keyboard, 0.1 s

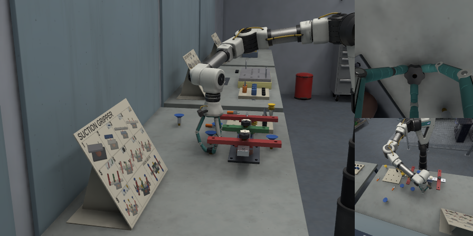R 135 585 1592, 0 100 0, -36 0 93, 26, tips 0 -18 198, 17 11 199, -17 11 199. Base. Camera 603, 0 27 96, 100 0 0

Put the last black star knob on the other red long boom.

> r6 s1 z23 index -2 -1 -3 middle 0 -1 -1
